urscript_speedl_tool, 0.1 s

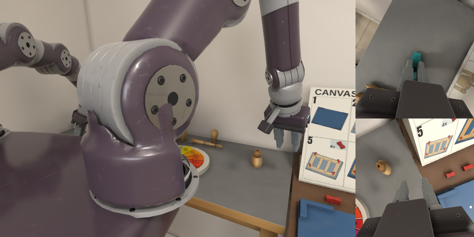R 301 249 556, 30 90 31, 73 -1 -68, 31. L -466 352 928, -43 90 9, 20 0 98, 12. Base. Camera 383, -1 29 96, 100 2 0

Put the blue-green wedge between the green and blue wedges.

speedl(in_tool([0.000, 0.000, 0.000, 0.00, 0.00, 0.00]), a=5) # right
rq_move(170) # right
speedl(in_tool([0.012, -0.005, -0.100, -0.32, 0.04, 0.69]), a=5) # left
rq_move(255) # left
set_base([0.000, 0.000, 0.00])
